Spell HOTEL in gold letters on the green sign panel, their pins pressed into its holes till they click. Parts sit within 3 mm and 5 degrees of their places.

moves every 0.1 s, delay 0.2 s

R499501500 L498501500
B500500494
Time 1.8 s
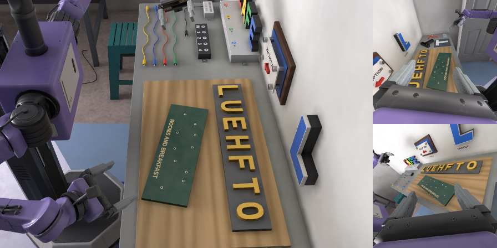C548 R463703382562536570561534428094e348695367 L496683533512531406405531498094e409675613

B500500479
R498500499 L499500499 B500500459
B500500445
R497501498 L499500497 B500500442
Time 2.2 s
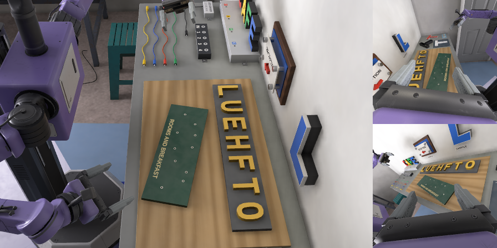C548 R460703380564536568558534426094e346695367 L497683529509531405405531501094e412675612

B500500449
B500500464
hold
R500500502 L499501503
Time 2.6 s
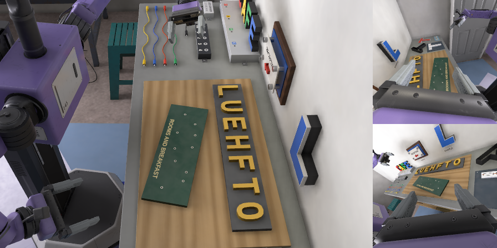C548 R442703367574536557546534418094e328695373 L503683508494531405406531516094e431675604

hold
hold
hold
L498500500
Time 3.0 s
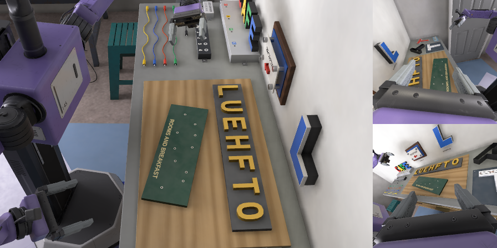C548 R441703366575536556545534418094e325695375 L503683507493531405406531517094e434675603

R499501500
hold
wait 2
R506498502502500498476
R516495505504500497500
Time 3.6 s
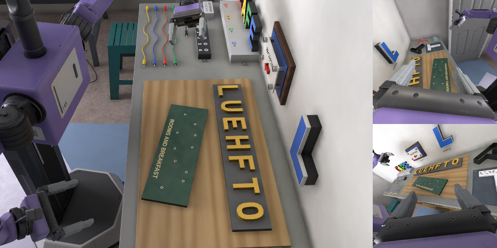C548 R441703366575536556545534418094e325695374 L503683507493531405406531517094e434675603

R533489509507500494500
R548485513510500492500
R561482516513501489500
R568481519515501488500
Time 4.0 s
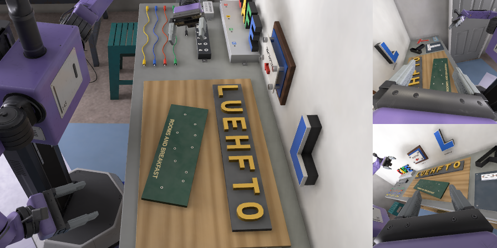C548 R447701368576531557547536419070e327695372 L503683507493531405406531517094e434675603

R572480522515502488500
R574482524515502490500
R574484527514503491500
R574487529513503493500
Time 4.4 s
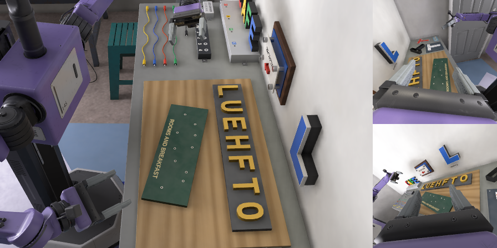C548 R467695373579513560551542425070e339697361 L503683507493531405406531517094e434675603

R573491531511504495500
R572495534510504497500
R570500538508505500500
R568505541507506503500
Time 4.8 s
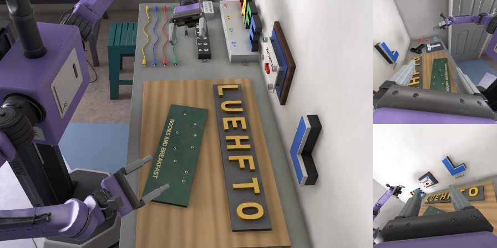C548 R490691382580499559552548430070e358698352 L503683507493531405406531517094e434675603

R565510545504506505500
R562514548502507507500
R558519552499506508500
R554523555497507509500
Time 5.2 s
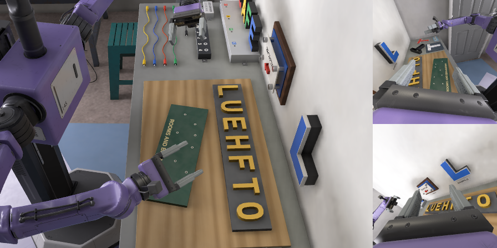C548 R510692395583498555547555431070e378696348 L503683507493531405406531517094e434675603

R550528558494506510500
R545532560492507512500
R539536561488507513500
R534539562486507514500
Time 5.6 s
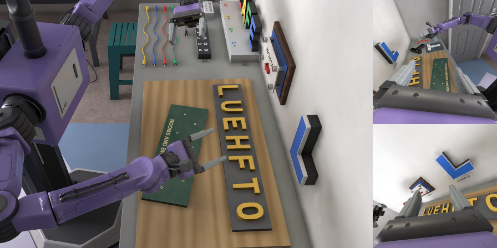C548 R525698409586505551539557428070e399691350 L503683507493531405406531517094e434675603

R528542561483507514500
R522544559480507515500
R515545556478507514500
R509544552476507514500
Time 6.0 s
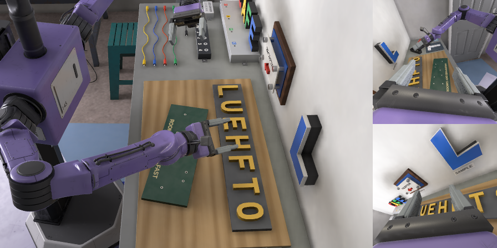C548 R538710430587526543526551418070e418676361 L503683507493531405406531517094e434675603

R503543547475507513500e536444604
R499542543474506512500e527452614
R499542538474506511500e520466621
R501543535475506511500e514484624
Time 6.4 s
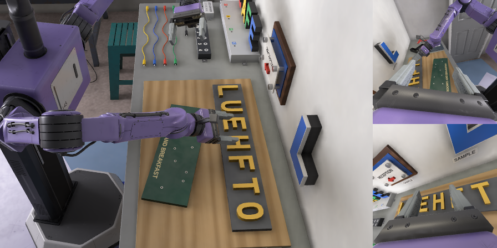C548 R541722445584544531515535408070e433659385 L503683507493531405406531517094e434675603

R508544530479505509500e513505613
R514544527482504508500e514524592
R518540521488502505500e518535560
R519535516492501503500e520538530
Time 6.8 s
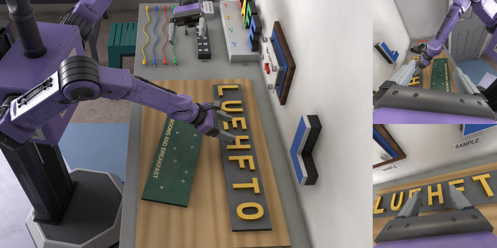C548 R542737457579561510506509401070e438650420 L503683508493531405406531517094e434675603

R516528509e519534509
R512521504498500501500e517528498
R507513501
R503507500
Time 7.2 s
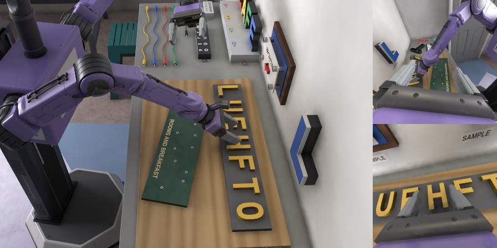C548 R548746462577564504505500400070e442660435 L503683507493531405406531517094e434675603

hold
hold
hold
hold
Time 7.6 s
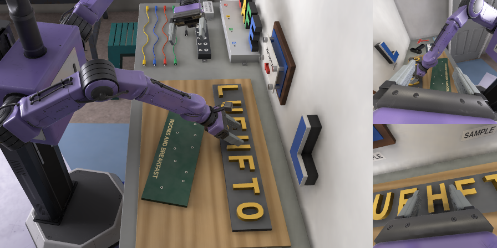C548 R550749462576564503505500400070e445664434 L503683507493531405406531517094e434675603

hold
hold
R496501499
hold
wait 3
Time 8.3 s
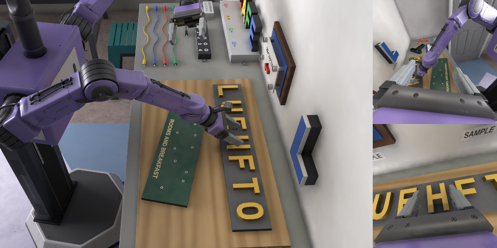C548 R550749462576564503505500400070e445663434 L503683507493531405406531517094e434675603

R500508500e506510494
R502514500e510517490
R504522500e513524486
R505524500e514528486
R505523499e512527487
